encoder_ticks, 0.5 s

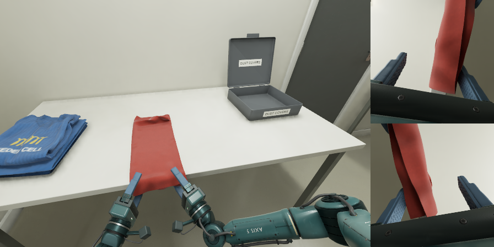R joints 41 35 -97 95 -80 -61 35, 486 -56 804, 89 43 18, -20 -1 98, 85. L joints -7 10 -23 96 -2 15 -87, 488 65 804, 89 -43 17, 19 1 -98, 85. Torso joints 344. Base. Head -11 34. Camera 116 -18 1290, 81 -16 -57, -20 -98 0
2510,2449,945,3129,1140,1357,2448,85,1970,2160,1782,3136,2028,2214,1057,85,344,0,0,2048,1917,2440

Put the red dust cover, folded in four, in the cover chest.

2506,2469,950,3180,1173,1365,2409,85,1945,2166,1783,3190,2029,2166,1062,85,344,0,0,2048,1916,2442
